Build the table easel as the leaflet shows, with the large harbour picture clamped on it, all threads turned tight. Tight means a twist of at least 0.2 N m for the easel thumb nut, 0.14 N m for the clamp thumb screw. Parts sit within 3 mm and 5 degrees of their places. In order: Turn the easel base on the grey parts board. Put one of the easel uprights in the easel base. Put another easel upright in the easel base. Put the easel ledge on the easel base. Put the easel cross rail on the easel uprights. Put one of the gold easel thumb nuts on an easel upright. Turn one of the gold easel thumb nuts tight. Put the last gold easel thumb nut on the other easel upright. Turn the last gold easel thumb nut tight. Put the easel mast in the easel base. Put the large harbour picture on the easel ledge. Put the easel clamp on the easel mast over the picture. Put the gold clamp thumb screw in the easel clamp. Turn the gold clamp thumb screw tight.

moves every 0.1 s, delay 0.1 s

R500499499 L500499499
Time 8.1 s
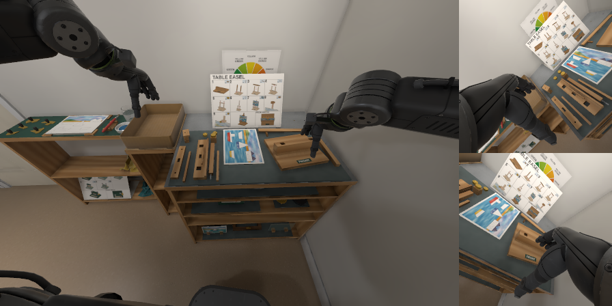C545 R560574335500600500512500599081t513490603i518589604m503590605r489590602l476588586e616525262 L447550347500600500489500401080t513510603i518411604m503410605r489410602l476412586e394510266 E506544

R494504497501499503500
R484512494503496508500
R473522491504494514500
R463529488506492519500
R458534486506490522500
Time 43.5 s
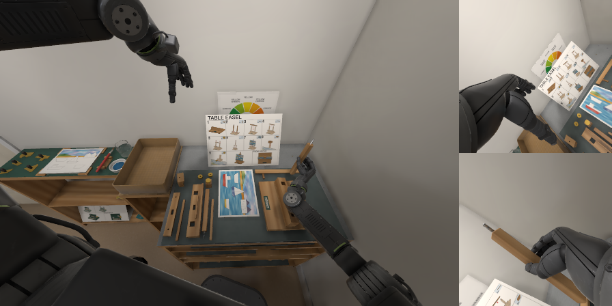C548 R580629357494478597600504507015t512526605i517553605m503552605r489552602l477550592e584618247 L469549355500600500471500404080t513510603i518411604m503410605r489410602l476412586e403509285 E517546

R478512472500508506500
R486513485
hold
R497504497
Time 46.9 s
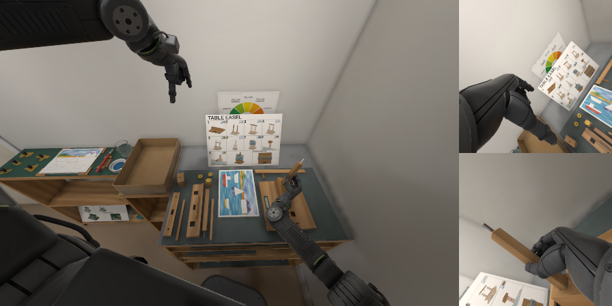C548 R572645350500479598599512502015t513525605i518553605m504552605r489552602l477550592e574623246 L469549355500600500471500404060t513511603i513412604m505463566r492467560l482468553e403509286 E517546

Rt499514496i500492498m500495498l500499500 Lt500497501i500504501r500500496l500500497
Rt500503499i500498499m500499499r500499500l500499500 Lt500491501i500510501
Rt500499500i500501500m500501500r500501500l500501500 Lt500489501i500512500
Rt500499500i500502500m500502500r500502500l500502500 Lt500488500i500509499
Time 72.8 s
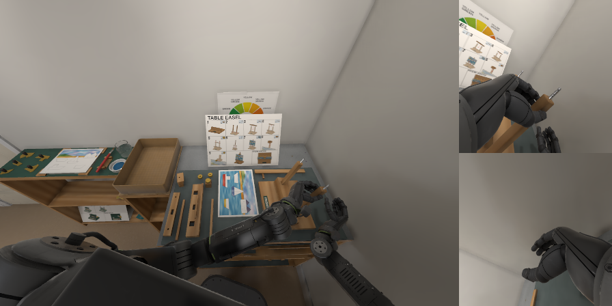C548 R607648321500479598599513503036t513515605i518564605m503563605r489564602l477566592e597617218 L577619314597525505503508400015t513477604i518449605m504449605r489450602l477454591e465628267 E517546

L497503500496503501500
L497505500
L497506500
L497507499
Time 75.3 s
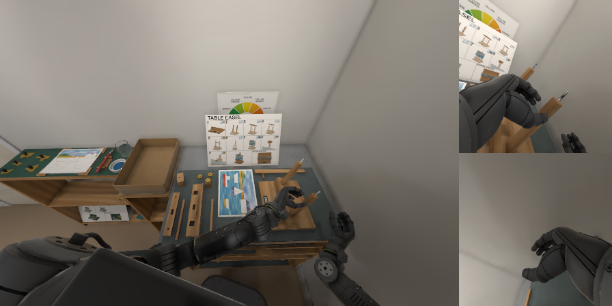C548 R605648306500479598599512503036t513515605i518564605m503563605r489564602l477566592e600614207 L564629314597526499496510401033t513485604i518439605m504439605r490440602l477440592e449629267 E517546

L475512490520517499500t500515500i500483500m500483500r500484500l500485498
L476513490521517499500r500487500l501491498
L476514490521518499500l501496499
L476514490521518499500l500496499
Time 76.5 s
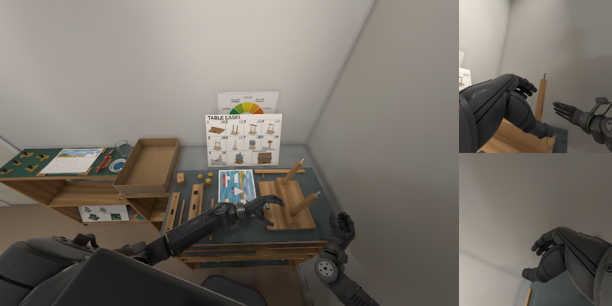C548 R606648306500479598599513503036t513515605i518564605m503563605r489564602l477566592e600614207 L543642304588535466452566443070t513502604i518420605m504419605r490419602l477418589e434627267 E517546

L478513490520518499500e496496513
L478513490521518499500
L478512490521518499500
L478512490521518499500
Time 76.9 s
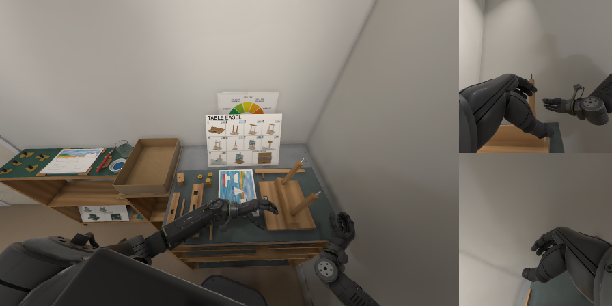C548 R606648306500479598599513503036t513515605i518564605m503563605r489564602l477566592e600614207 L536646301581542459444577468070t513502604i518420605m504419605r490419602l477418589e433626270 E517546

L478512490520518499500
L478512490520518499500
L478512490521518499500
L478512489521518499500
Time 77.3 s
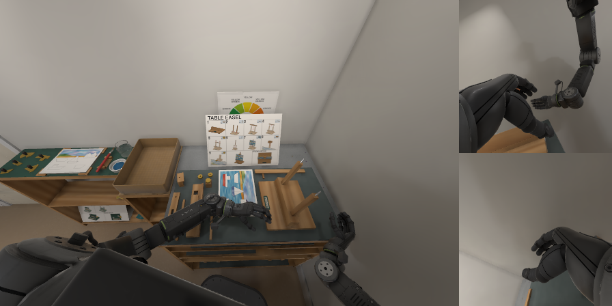C548 R606648306500479598599512503036t513515605i518564605m503563605r489564602l477566592e600614207 L529650298573550454442582497070t513502604i518420605m504419605r490419602l477418589e432624275 E517546

L477511491521518499500
R499499499 L477509492520518500500e491487522
L476507495520518501500e487481529
L475505497519519502500e485476535
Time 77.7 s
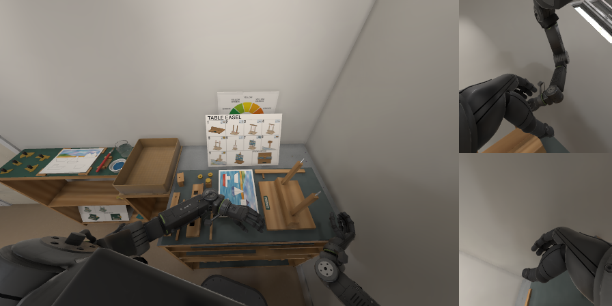C548 R606648306500479598599512503036t513515605i518564605m503563605r489564602l477566592e600614207 L522654295565560454445580526070t513502604i518420605m504419605r490419602l477418589e429620281 E517546

L473502500519519503500e484472537
L472499503519520504500e485469538
L470495506518520505500e486465538
L469493509518520506500e488462538
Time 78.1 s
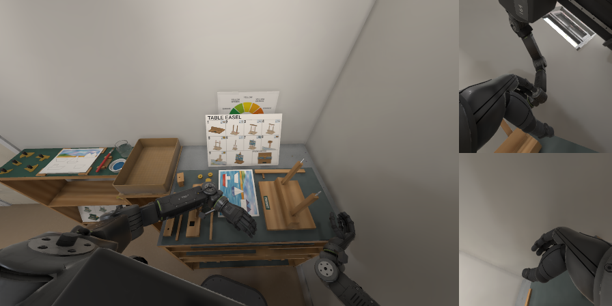C548 R605648306500479598599512503036t513515605i518564605m503563605r489564602l477566592e600614207 L514655295554571455451570552070t513502604i518420605m504419605r490419602l477418589e424611292 E517546

L468490512517520507500e489459537
L468488514517520508500e491458535
L467486515517520509500e492456533
L467485516517520509500e494455530
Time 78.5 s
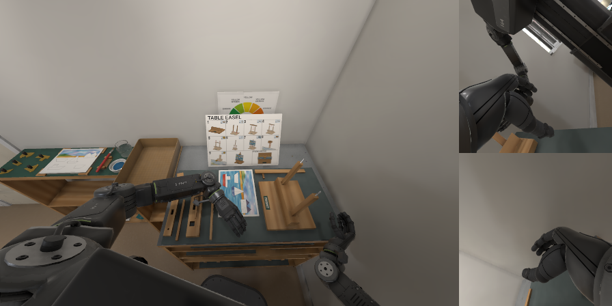C548 R605648306500479598599512503036t513515605i518564605m503563605r489564602l477566592e600614207 L503653299540582459460555573070t513502604i518420605m504419605r490419602l477418589e421599303 E517546

L467485516516519509500e495454528
L467485516516519509500e497455525
L467485516516519510500e498455523
L467485516517520509500e499456520
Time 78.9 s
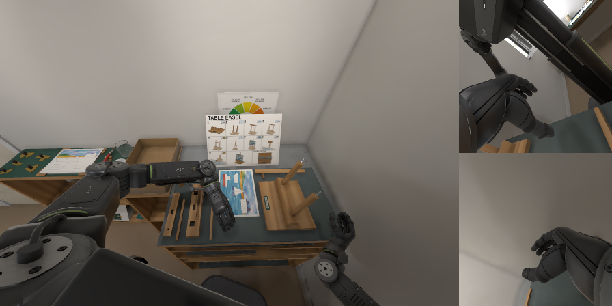C548 R605648306500479598599512503036t513515605i518564605m503563605r489564602l477566592e600614207 L493649304524592468473538589070t513502604i518420605m504419605r490419602l477418589e419585311 E517546

L468485515516520509500e501456518
L468487515516521508500e503457516
L470489514514522508500e507459515
L472492514513523507500e511463514
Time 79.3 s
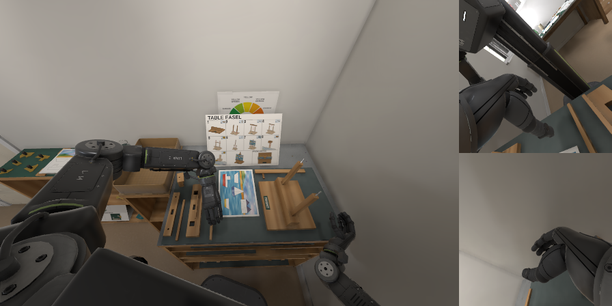C548 R605648306500479598599512503036t513515605i518564605m503563605r489564602l477566592e601614206 L482645310511598481491520598070t513502604i518420605m504419605r490419602l477418589e419572316 E517546

L475495513512524505500e514466513
L478499513510525504500e516468512
L481502512508526503500e520470512
L484505510506526502500e527474513
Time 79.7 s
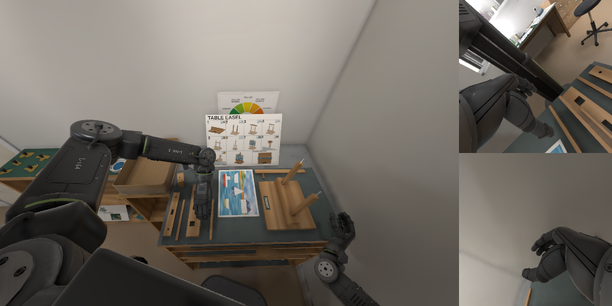C548 R605648306500479598599512503036t513515605i518564605m503563605r489564602l477566592e600614207 L474644315502600492515507599070t513502604i518420605m504419605r490419602l477418589e423562319 E517546

L487508509504527501500e528478512
L490510509503527500500
L491512508501527500500
L492512508500527499500
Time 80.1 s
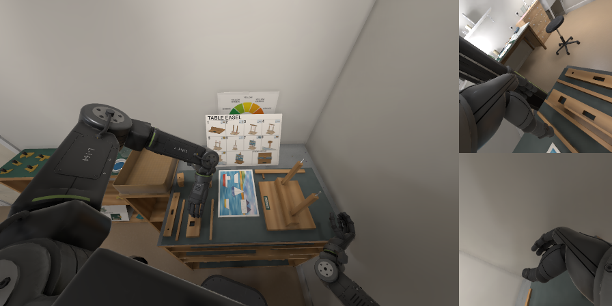C548 R605647306500479598599513503036t513515605i518564605m503563605r489564602l477566592e601614206 L470646318500600496543503590070t513502604i518420605m504419605r490419602l477418589e430556322 E517546

L492514507500527499500e522498506
L493514507500527499500e524497506
L493514507500527499500e522497505
L493513507500527499500
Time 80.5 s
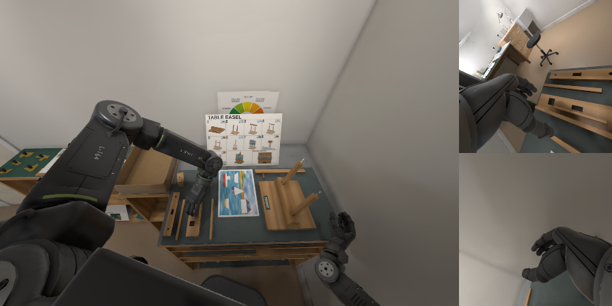C548 R605647306500479598599512503036t513515605i518564605m503563605r489564602l477566592e601614206 L468651321500600496567503574070t513502604i518420605m504419605r490419602l477418589e437556324 E517546

L493513507500527499500
L493514507500527499500
L493514507500527499500
L493514507500527499500
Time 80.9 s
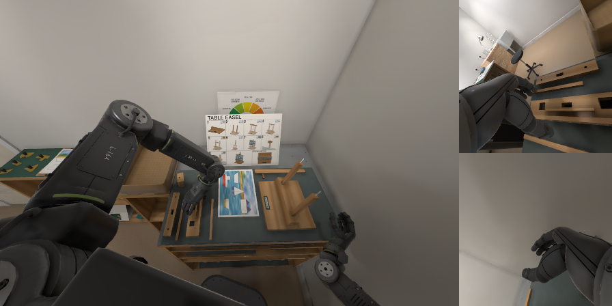C548 R605648306500479598599512503036t513515605i518564605m503563605r489564602l477566592e600614206 L466655323500600495585503552070t513502604i518420605m504419605r490419602l477418589e441557325 E517546

L493513507500527499500
L493513507500527498500
L493513507500526498500
L493514507500524499500
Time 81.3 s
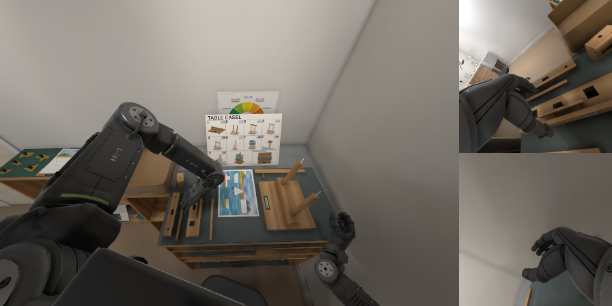C548 R605648306500479598599512503036t513515605i518564605m503563605r489564602l477566592e600614206 L464660326500600494597501525070t513502604i518420605m504419605r490419602l477418589e443559325 E517546

L494520505500519499500
L496524503500514500500
L498520501
L499512500
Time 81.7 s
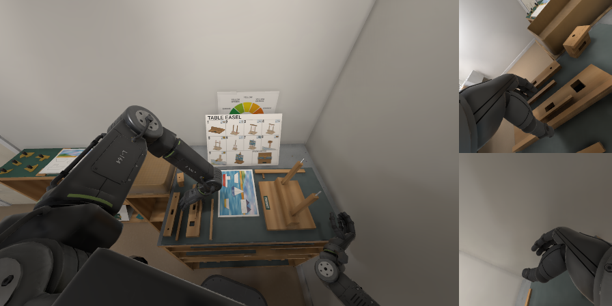C548 R605648306500479598599512503036t513515605i518564605m503563605r489564602l477566592e600614206 L462667327500600494600501504070t513502604i518420605m504419605r490419602l477418589e445562325 E517546

hold
hold
hold
hold
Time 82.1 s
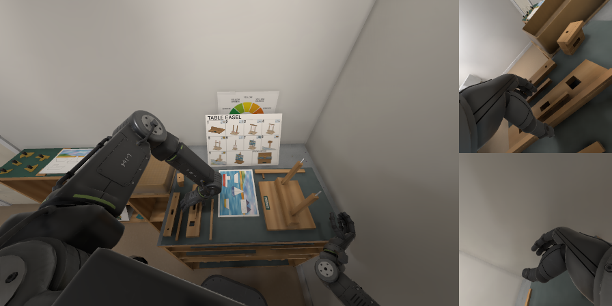C548 R605648306500479598599512503036t513515605i518564605m503563605r489564602l477566592e600614206 L462668327499600494600501503070t513502604i518420605m504419605r490419602l477418589e446563325 E517546

hold
hold
L500500499
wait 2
L500505499501500499500
L500510500
L500514500
L500515500
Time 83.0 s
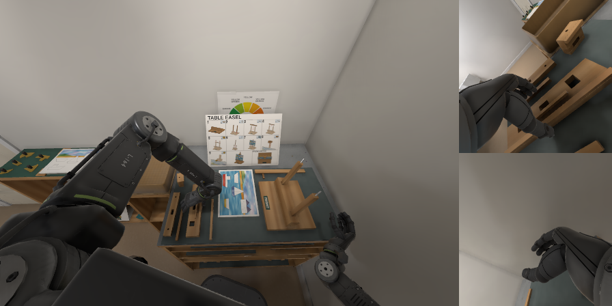C548 R605648306500479598599512503036t513515605i518564605m503563605r489564602l477566592e600614206 L462671328500600495600500503070t513502604i518420605m504419605r490419602l477418589e446565325 E517546

L500515500
L500514499
L500510499
hold
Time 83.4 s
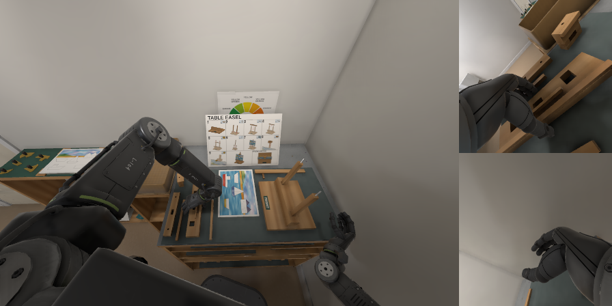C548 R605648306500479598599513503036t513515605i518564605m503563605r489564602l477566592e600614206 L463675328500600495600500503070t513502604i518420605m504419605r490419602l477418589e448569324 E517546

hold
Lt500497500i499503500m499503500r500502500l500502501
L499500499t500494500i499505500m499505500r500504500l500504502
Li500505500m500505500r500504500l500504502
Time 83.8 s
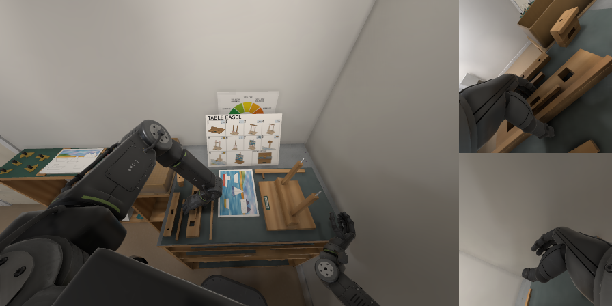C548 R605648306500479598599512503036t513515605i518564605m503563605r489564602l477566592e600614206 L463676328500600495600500503067t513500604i518421605m503421605r490420602l477419590e448569324 E517546

Lt500495500i500505500m500505500r500504500l500504502
Lt500495500i500505500m500505500r500504500l500505501
Lt500495500i500505500m500505500r500504500
Lt500495500i501500500m500505500r500504500l500506500
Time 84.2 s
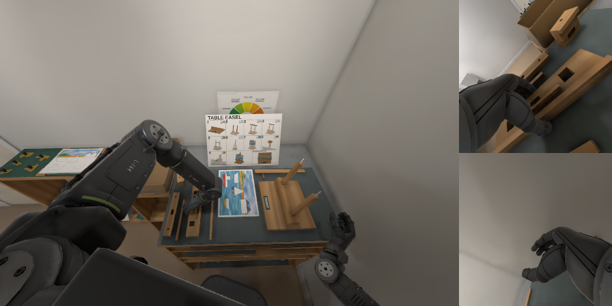C548 R605648306500479598599512503036t513515605i518564605m503563605r489564602l477566592e600614206 L463676328500600495600500503054t513494604i518427605m503427605r490425602l477426592e448570324 E517546

Li500502500m500501500r500507500
Lt500487499i500507500m500503499
Lt501479497i499512499m500505499r500502500
L500498499t501476497i499512499m500506499r500502500
L499488499t501475496i499513499m500508499l500501500
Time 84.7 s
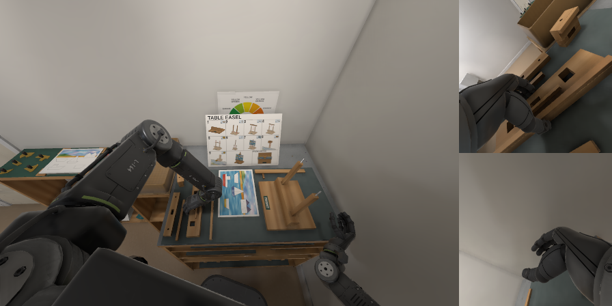C548 R605648306500479598599512503036t513515605i518564605m503563605r489564602l477566592e600614206 L463676328500600495600500503051t513492604i518429605m503428605r490428602l477431592e448570324 E517546

L499476499l500502500
L499466500
L499461499i500514499
L499462499
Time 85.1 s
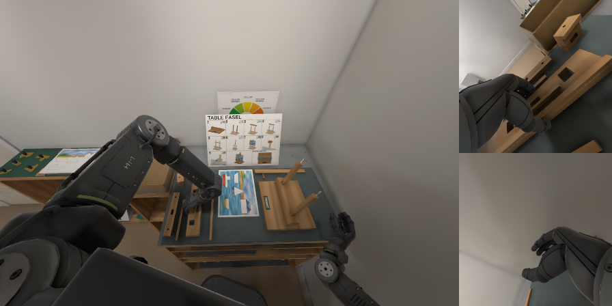C548 R605648306500479598599512503036t513515605i518564605m503563605r489564602l477566592e600614206 L463669328500600495600500503050t513492604i517428605m503428605r490428603l477432592e445563325 E517546

L499466499
L500476499
hold
hold
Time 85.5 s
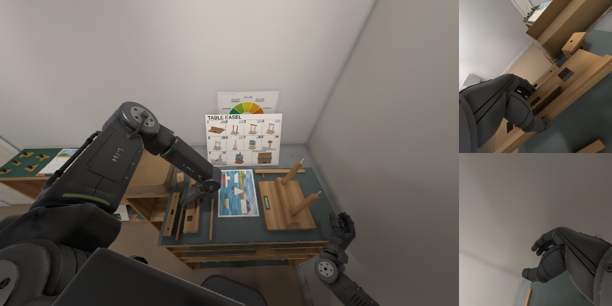C548 R605648306500479598599512503036t513515605i518564605m503563605r489564602l477566592e600614206 L463659328500600495600500503050t513492604i517428605m503428605r490428603l477433592e442557325 E517546

hold
hold
L504493500499495498500
L509486501499489497500
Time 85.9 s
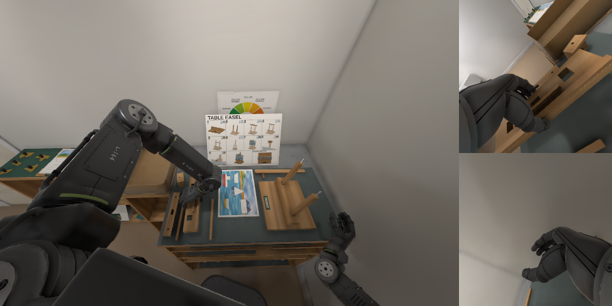C548 R605648306500479598599512503036t513515605i518564605m503563605r489564602l477566592e600614206 L463659327501600495600500504050t513492605i517428605m503428605r490428603l477433592e442556325 E517546

L515477502499482495500
L519473502498478494500
L521470502498475494500t499476496
L522469502498474494500
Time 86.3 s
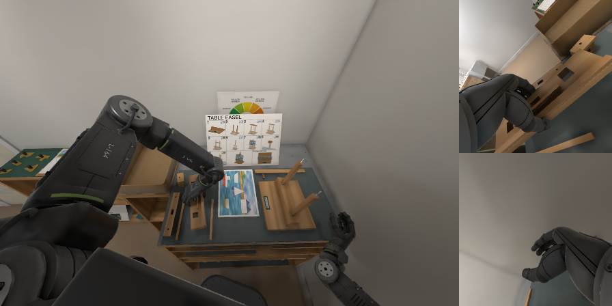C548 R605648306500479598599512503036t513515605i518564605m503563605r489564602l477566592e600614206 L468651328507600494597494525050t513492605i517428605m503428605r490428603l477433592e439553324 E517546

L523469502498474494500e499482499
L524469501498474494500e501480499
L526470501498473495500e502482499
L527471501499473496500e501487499
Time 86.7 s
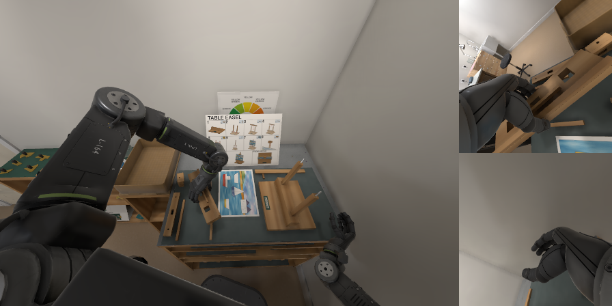C548 R605648306500479598599512503036t513515605i518564605m503563605r489564602l477566592e600614206 L476642329515599495585490551050t512492604i517429605m503428605r490428603l477433592e439548324 E517546

L529472500499473497500e504491500
L530473500500473498500
L532474500500473499500
L534475499500473500500
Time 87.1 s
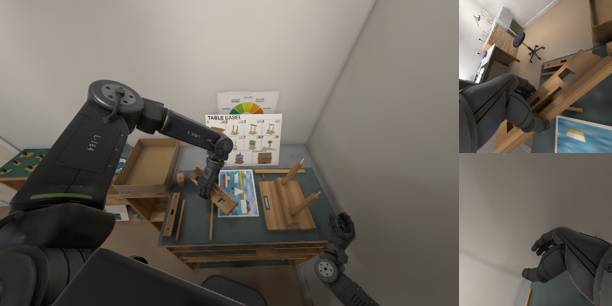C548 R605648306500479598599512503036t513515605i518564605m503563605r489564602l477566592e600614206 L486634329518598500567488574050t512492604i517429605m503428605r490428603l477433592e440545324 E517546

L536476499500474502500
L538477498500474503500
L538478498500474504500
L539479498501473504500
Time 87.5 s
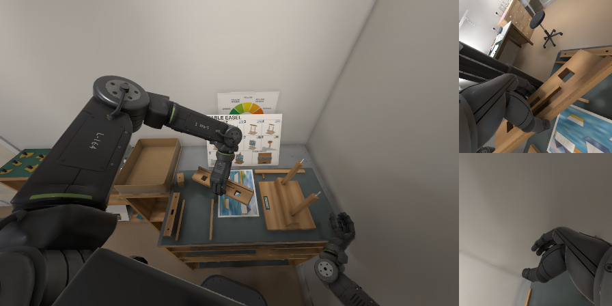C548 R605648306500479598599512503036t513515605i518564605m503563605r489564602l477566592e600614206 L497627329514599505543490589050t512492604i517429605m503428605r490428603l477433592e445543324 E517546

L539479498501473504500
L539479498501473504500
L539479498500474505500
L539479498500474505500
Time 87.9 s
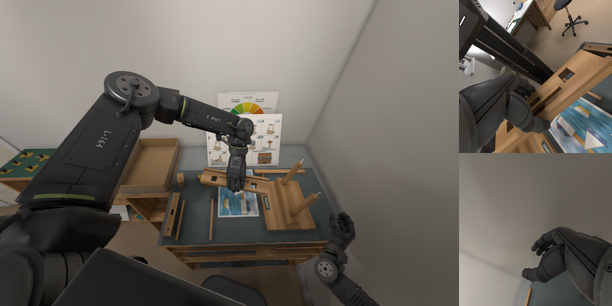C548 R605648306500479598599513503036t513515605i518564605m503563605r489564602l477566592e600614206 L509621329507599509517490598050t512492604i517429605m503428605r490428603l477433592e452541324 E517546

L540479498501474505500e527490497
L539479498501474504500t501476496r500503499e527488496
L539479498501473504500e524491496
L539479498501473504500e523494496
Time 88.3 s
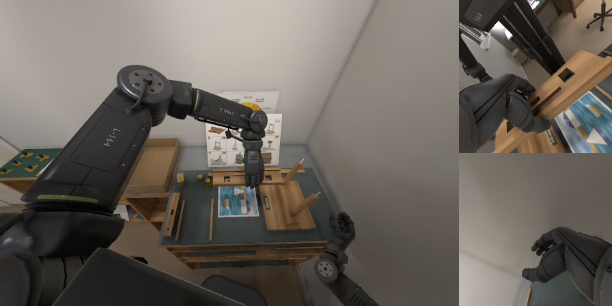C548 R605648306500479598599513503036t513515605i518564605m503563605r489564602l477566592e600614206 L521615329499599510489490599050t512492604i517429605m503428605r489428602l477433592e460538323 E517546

L539479499501473504500
L539479499501474505500
L539480499501474505500
L539480499501474505500
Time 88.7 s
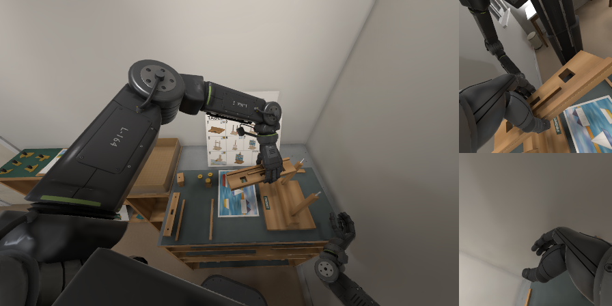C548 R605648306500479598599513503036t513515605i518564605m503563605r489564602l477566592e600614206 L534608329490599509462488592050t512492604i517429605m503428605r489428602l477433592e468536321 E517546

L539480499501473504500
L538481499501473503500
L537483500501473503500
L537486500502473503500e524502493
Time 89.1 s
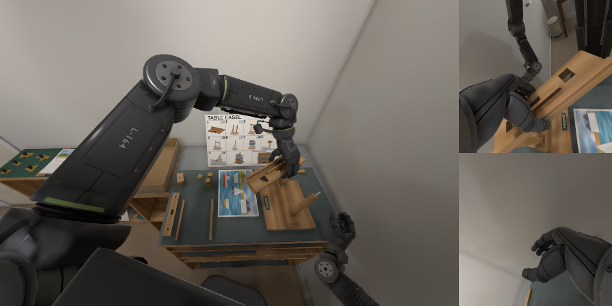C548 R605648306500479598599513503036t513515605i518564605m503563605r489564602l477566592e600614206 L546603328483598506438484577050t512492604i517429605m503428605r489428602l477433592e476533319 E517546

L536489501503474502500e521507495
L536493502504474501500e518511496
L534497503504474500500e517511496
L534500503505473500500e517514496
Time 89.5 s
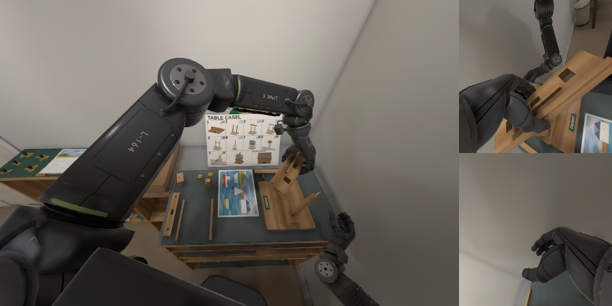C548 R605648306500479598599513503036t513515605i518564605m503563605r489564602l477566592e600614206 L558600329478598503418480553050t512492604i517429605m503428605r489428602l477433592e482535317 E517546

L533503503505473499500e517514496
L532506504506473499500e518515495
L532507505507474498500e519515494
L531509505507474498500e521516493
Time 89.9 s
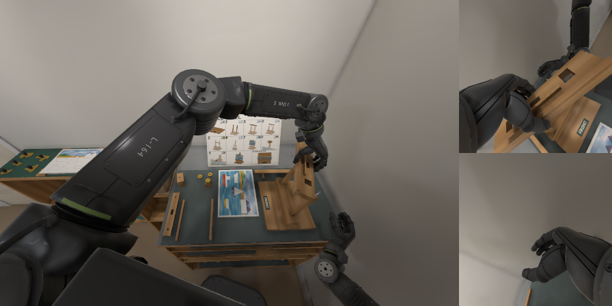C548 R605648306500479598599513503036t513515605i518564605m503563605r489564602l477566592e600614206 L568602330478597503407478530050t512492604i517429605m503428605r489428602l477433592e487539315 E517546

L529510505507476498500e520517492
L525512504506479498500e519515491
L516517503505484499500e513517494
L507521501504490499500e507520499
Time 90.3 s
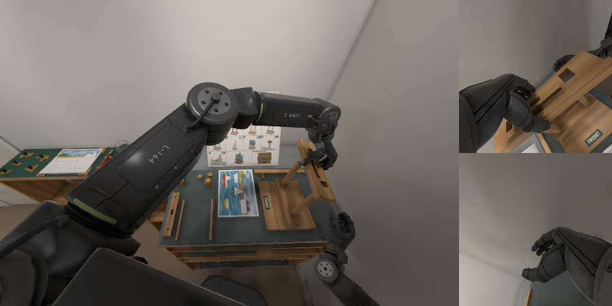C548 R605648306500479598599513503036t513515605i518564605m503563605r489564602l477566592e600614206 L576606332478598503403478505050t512492604i517429605m503428605r489428602l477433592e493544313 E517546

L501518500t502476496r501504500
hold
hold
hold
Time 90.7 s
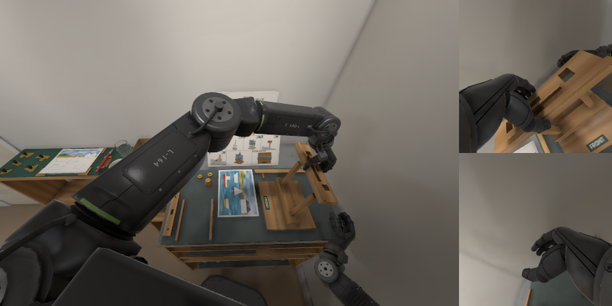C548 R605648306500479598599513503036t513515605i518564605m503563605r489564602l477566592e600614206 L577610332479598504402479501050t513492605i517429605m503428605r490428602l477433592e493547313 E517546

hold
L498499499
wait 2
L497499499
hold
L497498499
L497498499
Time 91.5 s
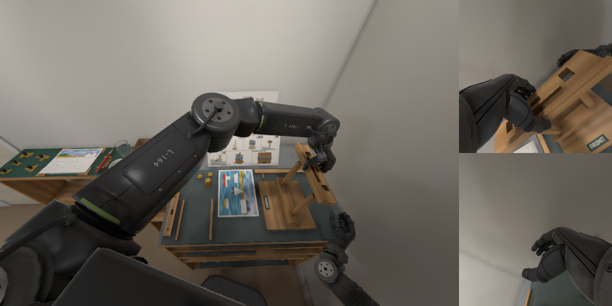C548 R605648306500479598599513503036t513515605i518564605m503563605r489564602l477566592e600614206 L577611332479598504402479501050t513492605i517429605m503428605r490428602l477433592e493547313 E517546

hold
hold
hold
L497508499499499500500t499476496m501507499r500503500
L496516500498499501500e500518500
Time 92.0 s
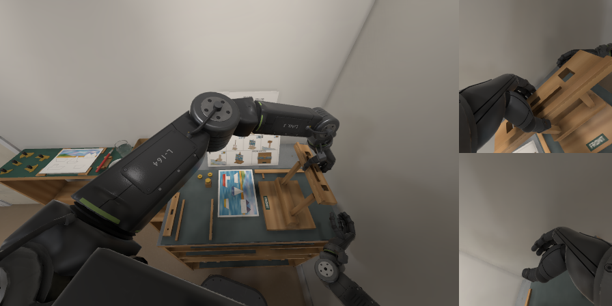C548 R605648306500479598599513503036t513515605i518564605m503563605r489564602l477566592e600614206 L577611332479598504402479501050t513492605i517429605m503428605r490428602l477433592e493547313 E517546

L495521500e499524502
L495520500e499523502
L496516500499499500500e499518500
L496513499e498515500
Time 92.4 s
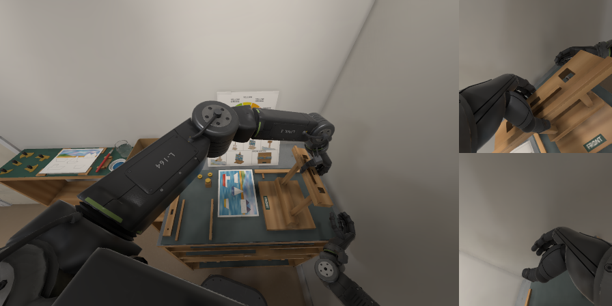C548 R605648306500479598599513503036t513515605i518564605m503563605r489564602l477566592e600614206 L576617333478597502403478500050t512492604i517429605m503428605r490428602l477433592e492554314 E517546

L496510499e499513500
L496510498e497514500
L495513499e499518501
L494519498e498522501
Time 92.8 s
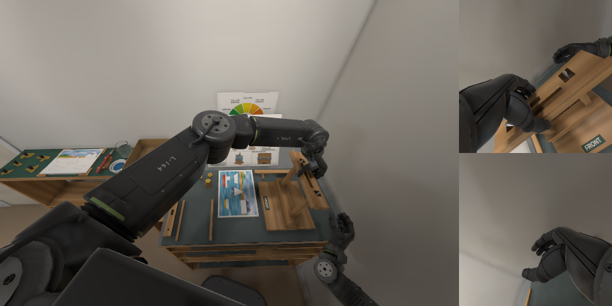C548 R605649306500479598599513503036t513515605i518564605m503563605r489564602l477566592e599614207 L575622333478597502403478500050t512492604i517429605m503428605r490428602l477433592e491559314 E517546

L492527499e495529500
L490535499e493536498
L489541499e494539496
L488544498e495539494
